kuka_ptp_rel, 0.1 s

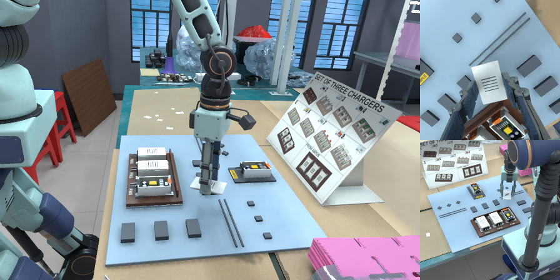R joints 16 35 7 114 -8 30 25, 469 -84 87, 2 0 -100, -49 -87 0, 49. Torso joints 349. Base. Camera 290 -722 489, 24 88 -41, 97 -23 8

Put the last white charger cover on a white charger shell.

PTP_REL {A1 -0.13, A2 -2.34, A3 1.07, A4 5.00, A5 -1.72, A6 -2.58, A7 -2.88}
GRIP(41.1)
